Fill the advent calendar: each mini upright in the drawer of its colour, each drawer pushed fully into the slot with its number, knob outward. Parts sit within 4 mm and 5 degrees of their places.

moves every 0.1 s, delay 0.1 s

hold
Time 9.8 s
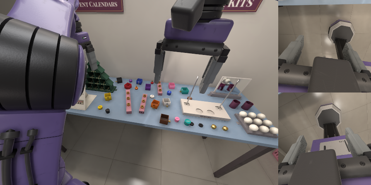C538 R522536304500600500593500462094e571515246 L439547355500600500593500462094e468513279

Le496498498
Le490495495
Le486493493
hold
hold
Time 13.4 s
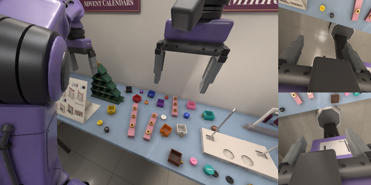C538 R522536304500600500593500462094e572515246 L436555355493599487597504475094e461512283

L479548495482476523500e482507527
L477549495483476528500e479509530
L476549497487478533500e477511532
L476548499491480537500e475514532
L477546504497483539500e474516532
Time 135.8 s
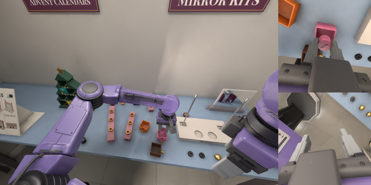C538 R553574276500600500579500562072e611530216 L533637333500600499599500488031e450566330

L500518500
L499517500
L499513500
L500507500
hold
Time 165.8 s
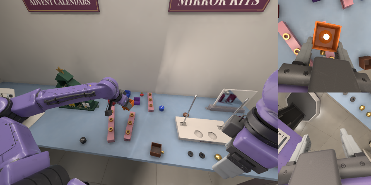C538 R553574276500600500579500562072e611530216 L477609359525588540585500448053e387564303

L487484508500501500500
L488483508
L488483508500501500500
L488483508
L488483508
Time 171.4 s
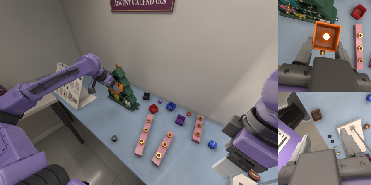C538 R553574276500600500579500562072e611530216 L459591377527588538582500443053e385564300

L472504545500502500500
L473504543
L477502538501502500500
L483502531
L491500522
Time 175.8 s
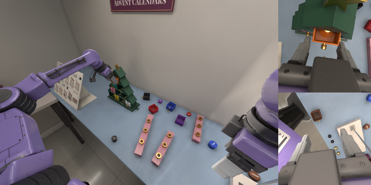C538 R553574276500600500579500562072e611530216 L451595401528588538580500440064e393560308

hold
hold
hold
hold
L500500500500500500466
hold
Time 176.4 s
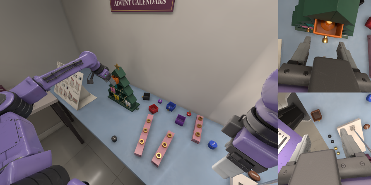C538 R553574276500600500579500562072e611530216 L449595399528588537580500440064e392561307

hold
hold
hold
L502500502
L504500505500499500500
L506500508
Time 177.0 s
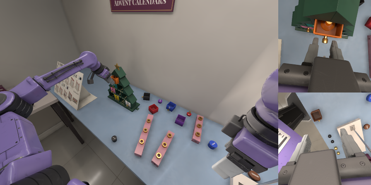C538 R553574276500600500579500562072e611530216 L450596400528588538580500440030e392560308

L507500509
L508500509
L507500509
L507500509
L506500509500500500500
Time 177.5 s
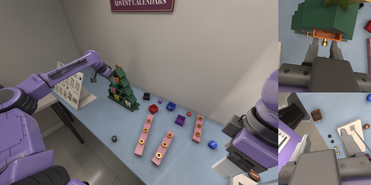C538 R553574276500600500579500562072e611530216 L453596403528588538580500440030e396558311

L506500507
L504500505
L503500503
L501500501
L498499497
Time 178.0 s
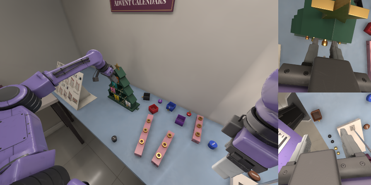C538 R553574276500600500579500562072e611530216 L454596405528588537580500440030e398558312

L495499493
L491500488
L489500486
L491500489
hold
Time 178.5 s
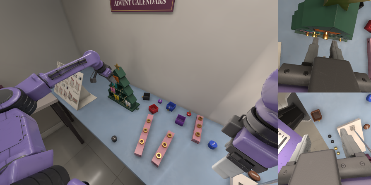C538 R553574276500600500579500562072e611530217 L451595401528588538580500440030e394559309

hold
hold
hold
hold
R504503500500501500492 L497500496500500500540
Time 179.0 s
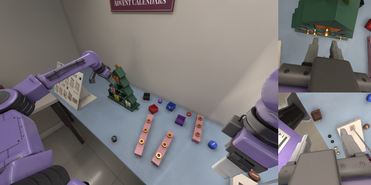C538 R553574276500600500579500562072e611530216 L451596401528588538580500440030e394559308

R511508501500502500500 L495499492500500500540
R523515503500505500500 L496497486500500500528
R534521504500508499500 L500493480
R547524506500512499500 L506486470
R557524508499516499500 L512480461
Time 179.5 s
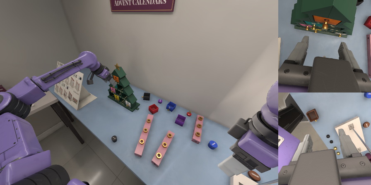C538 R563580277500600500584500555064e616536213 L450594394528588538580500440072e390561305

R564522509499520499500e520532483 L516474453
R568520510499522499500 L519472447
R570517511499524499500 L520470445
R570514511499525499500 L521470443
R570514510499525499500 L521470443
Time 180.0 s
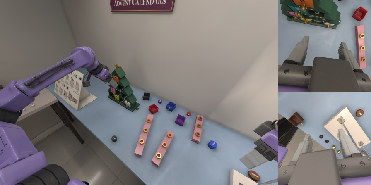C538 R590588282500600498596501527064e623548207 L458582374528588538580500440072e384562299

R569517509500525499500 L520470444e497497494
R567524508500524499500 L519472448
R564531506501523499500 L517475453
R559540504501522499500 L513481464
R553548502501520499500e508531492 L509487475
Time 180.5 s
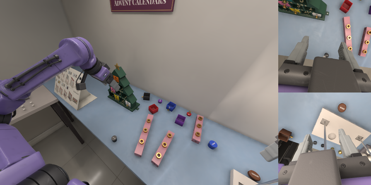C538 R617598285499600498600501493064e626557203 L465571353528588538580500440072e383560296

R545555500502518499500e506529492 L505493486
R537561499502516499500e505528493
R528565499501514499500
R521567499501512499500
R514564500501510499500
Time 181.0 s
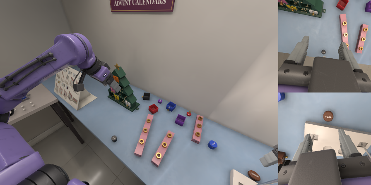C538 R632624284499600499596500471064e628567201 L466570350528588538580500440072e383559296

R509559500501508499500
R505545500501506499500
R502532500
R501517501
hold
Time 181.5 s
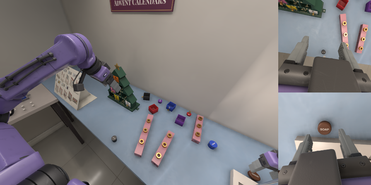C538 R634642284500600500593500463064e628570202 L466570350528588537580500440072e384559296

R500502500
hold
hold
hold
R499505500
R499511500
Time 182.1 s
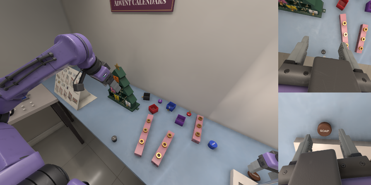C538 R634643284500600500593500463064e628570202 L466570350528588537580500440072e384559296

R499520500
R500524499
R500523499
R500517500
R500510500
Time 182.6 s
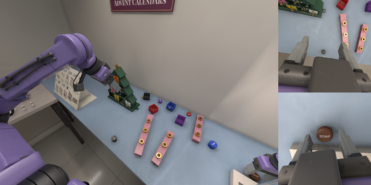C538 R634651284500600500593500463064e629570204 L466570350528588537580500440072e384559296

hold
hold
hold
R500500500500500500472
hold
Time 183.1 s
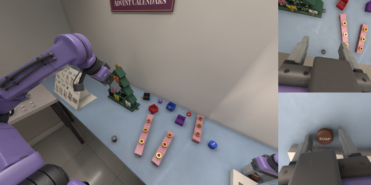C538 R634652284500600500593500463046e629570205 L466570350528588537580500440072e384559296

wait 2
R500499500
R500494500
R499488501
R498479506500499500500
R497473513500496500500e500494507
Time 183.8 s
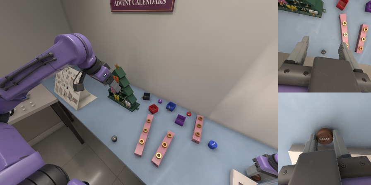C538 R634650284500600500593500463039e629570204 L466570350528588537580500440072e384559296

R494468525500492500500
R491466536500487501500
R485465545500483500500
R478465547500479500500
R469469540500477500500
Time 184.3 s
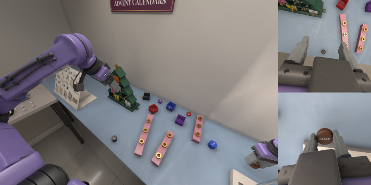C538 R630637297500600500598500478039e627562217 L466570350528588538580500440072e383559296

R461472530501476500500
R454477518501477500500
R449481509501477500500e495491511
R444487502500477500500
R441491498500476501500
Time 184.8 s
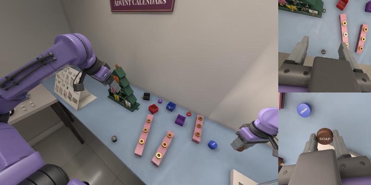C538 R613626307500600501599500512039e625555225 L466570350528588537580500440072e384559296

R440495496500477501500
R442498496500478501500
R450500497500480500500e495495514
R460501498500483500500
R474502499500487500500
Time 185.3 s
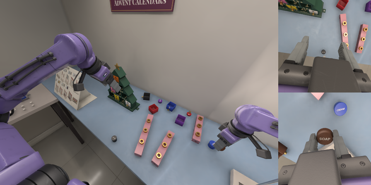C538 R590625306500600501591499542039e622552231 L466569350528588538580500440072e384559296

R485501500500491501500
R493501501
R497500500
R499500500500499500500
hold
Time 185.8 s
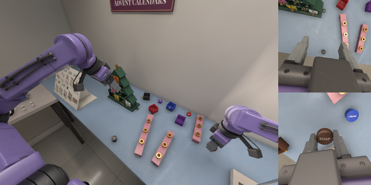C538 R584625306500600500586500552039e622552232 L466570350528588537580500440072e384559296

hold
B500500501
B500500511
B500500528
R499499501 L498500500 B500500546
B500500554
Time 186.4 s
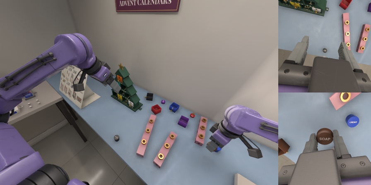C538 R584625306499600501586500552039e621552233 L466570350528588538580500440072e383559296

R497499501 B500500553
B500500541
R501500499 B500500523
L503499499 B496500506
R503500499 B487500500
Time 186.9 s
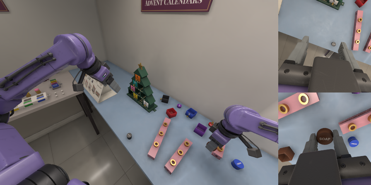C539 R584625306500600500586500552039e621552232 L466570350528588537580500440072e384559296

B475500502
L498498496 B462500505
B451500508
R498498496 B444500509
B439499510
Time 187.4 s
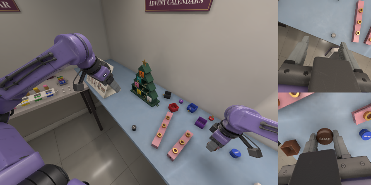C538 R584625306500600500586500552039e622552233 L466570350528588537580500440072e384559296

B436499510
B437499509
B440500508
B446500508
B455500507
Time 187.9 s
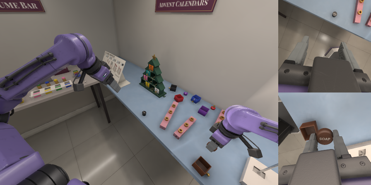C538 R584625306500600501586500552039e622552233 L466569350528588538580500440072e384559297

B466500507
B477500504
hold
hold
hold
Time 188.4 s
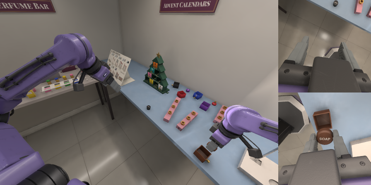C538 R584625306500600501586500552039e622552233 L466569350528588538580500440072e384559297

hold
hold
hold
R498505499
R498512500
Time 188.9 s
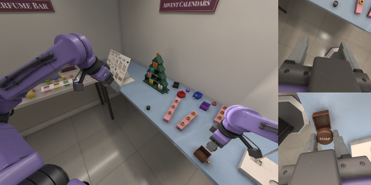C538 R584625306500600501586500552039e622552233 L466569350528588538580500440072e384559297

R495523500
R493530499
R493530498
R495524499
R498514499
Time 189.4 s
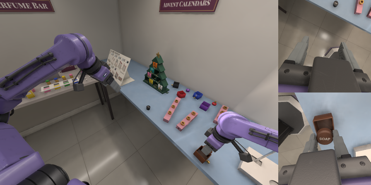C538 R582636306500600500586500552039e621555236 L466570350528588538580500440072e384559296

hold
hold
hold
R500500500
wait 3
R500500501
hold
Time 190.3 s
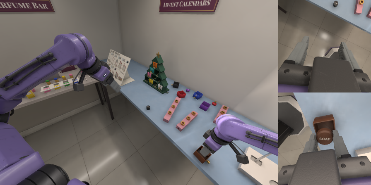C538 R582637306500600500586500552039e621555236 L466570350528588537580500440072e384559296

hold
hold
hold
R500506500500499499500e501505502
R500512501
R500515501499499500500
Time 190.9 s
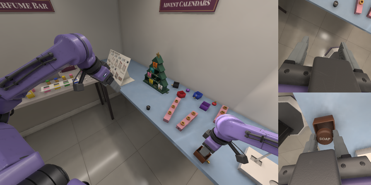C538 R582639306500600500585500552039e622557237 L466570350528588538580500440072e384559296

R500514501
R500509500
R500505500
hold
hold
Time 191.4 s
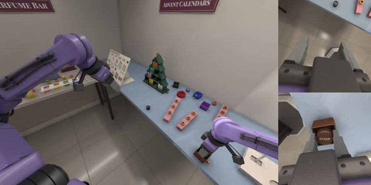C538 R582643306500600500585500553039e621558239 L466570350528588538580500440072e384559296

hold
R500500500500500500533
hold
hold
hold
hold
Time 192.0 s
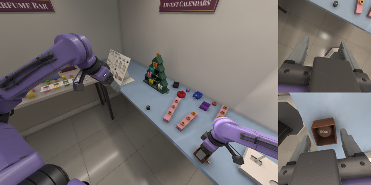C538 R582643306500600500585500553072e621558239 L466570350528588537580500440072e384559296

hold
R501501498501500500500
R503502496503500501500
R504503495506500503500
R504504495510500506500
R503505495514500508500
R503505495516500510500
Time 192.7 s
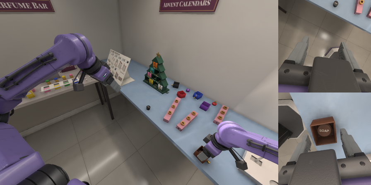C538 R583644305495599509585500553072e625561230 L466570350528588537580500440072e384559296

R504504494518500511500
R504504494518500511500
R503503495517500510500
R502503497515500509500
R501503499512500507500
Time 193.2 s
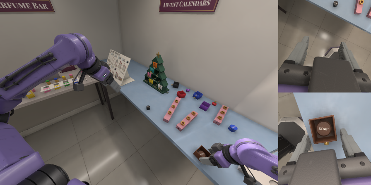C538 R584646303480592533585499553072e629571212 L466570350528588537580500440072e383559296

R500504500508500505500
R500506500505500503500
R499508500
hold
R500504500
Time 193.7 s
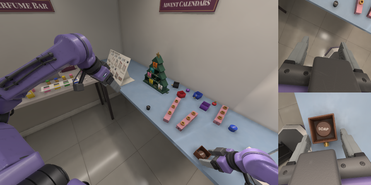C538 R584648302476588540585499553072e629574207 L466570350528588537580500440072e384559296

hold
hold
R500500500
hold
R500500500500500500479
hold
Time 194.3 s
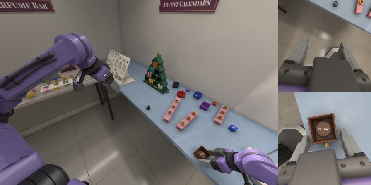C538 R584649302476588540585499553053e629574207 L466570350528588537580500440072e384559296

hold
hold
R500498500
R500495500
R500491500
R500487500
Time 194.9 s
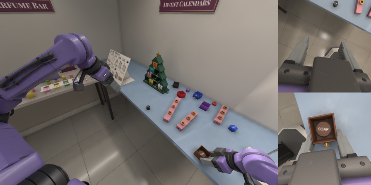C538 R584648302476588540585499553053e629574207 L466570350528588537580500440072e384559296

R499484500
R500482500500501500500
R499482500
R500482500
R500483500
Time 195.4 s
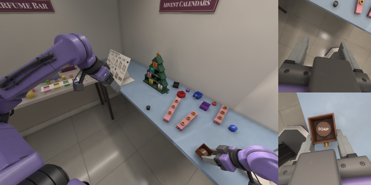C538 R584641302476588540585499552053e629573205 L466570350528588537580500440072e384559296

R500482500500501500500
R499482500
R499482500
R499482500500501501500
R499482500500502500500
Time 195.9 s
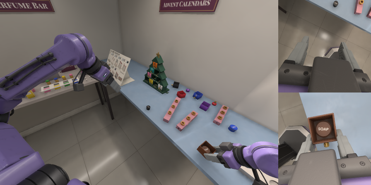C538 R584633302476588541586499551053e629572203 L466570350528588537580500440072e384559296

R499481500
R499481500
R500481500500501500500
R500482500500502501500
R499481500
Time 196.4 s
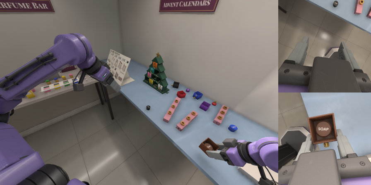C538 R584625302477588541587500549053e629571203 L466570350528588537580500440072e384559296

R499481500500502500500
R499481500
R499481501500502500500
R499481501
R499481501500502500500e500499502
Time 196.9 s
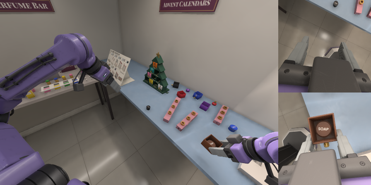C538 R583617303478588542589500546053e628569202 L466570350528588537580500440072e384559296

R499481500
R499481500500502500500
R499480500
R499480500500502500500
R499480500500502500500
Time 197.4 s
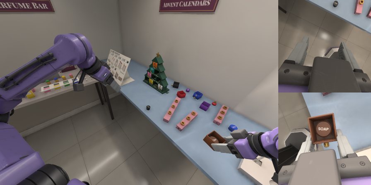C538 R583609303479588542590500544053e628568203 L466570350528588537580500440072e384559296

R499480500
R499480501500502500500
R498480501500502500500
R498480501500502500500
R498480500500502500500
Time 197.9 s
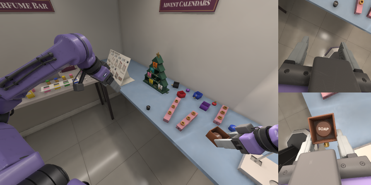C538 R582601303481588543591500542053e628565204 L466570350528588537580500440072e384559296

R498479500500502500500
R499479500500503500500
R498479501
R498479501500503500500
R498478501
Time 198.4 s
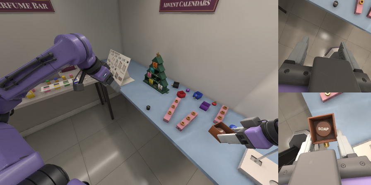C538 R582593303482588543592500538053e627561205 L466570350528588538580500440072e384559296

R498477501500503500500
R498477501500503500500
R498477501500503500500
R497476502500503500500
R497476502500503500500
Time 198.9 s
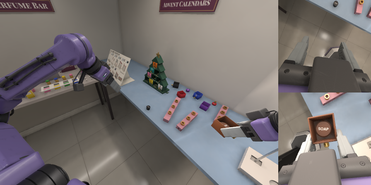C538 R581583304484588544594500535053e626556207 L466570350528588538580500440072e384559296

R497475502500504500500
R497475501500504500500
R497474501500504500500
R496474502500504500500
R496474502500504500500e495488507
